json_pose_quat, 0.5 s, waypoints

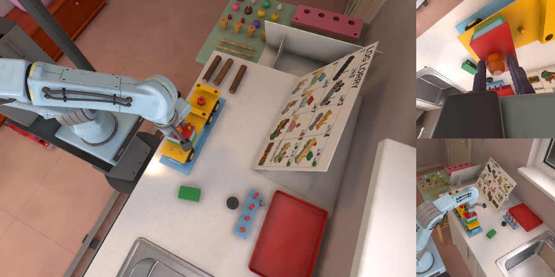R 464 35 158, 0 0 -100, 25 97 0, 35. Base. Camera 709 -151 769, -21 32 -92, 90 42 -6
{"arm": {"position": [0.464, 0.035, 0.158], "rotation": [0.000, 0.125, 0.992, 0.000], "gripper": 0.035}, "base": [0.000, 0.000, 0.000]}

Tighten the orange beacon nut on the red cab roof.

{"arm": {"position": [0.468, 0.034, 0.157], "rotation": [0.000, 0.034, 0.999, 0.001]}}
